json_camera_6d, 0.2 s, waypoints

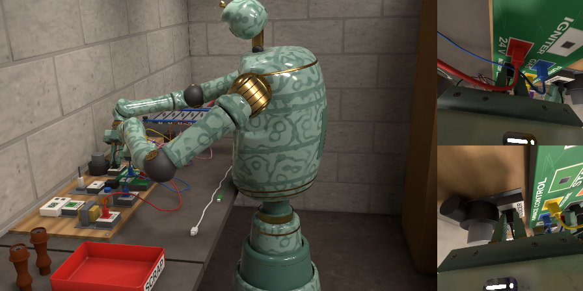R -389 62 1766, -9 96 -27, 97 3 -22, 15. L -259 80 1693, 13 61 78, -98 -4 20, 15. Base. Camera 641, -4 -95 -31
{"right": {"position": [-0.389, 0.062, 1.766], "rotation": [0.205, 0.285, 0.936, 0.974, 0.030, -0.223], "gripper": 0.015}, "left": {"position": [-0.259, 0.080, 1.693], "rotation": [-0.153, 0.794, -0.589, -0.980, -0.043, 0.197], "gripper": 0.015}, "base": [0.000, 0.000, 0.000]}

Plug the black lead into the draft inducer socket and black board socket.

{"right": {"position": [-0.390, 0.060, 1.764], "rotation": [0.205, 0.289, 0.935, 0.974, 0.032, -0.223], "gripper": 0.000}, "left": {"position": [-0.259, 0.078, 1.692], "rotation": [-0.154, 0.795, -0.586, -0.980, -0.046, 0.195], "gripper": 0.000}, "base": [0.000, 0.000, 0.000]}
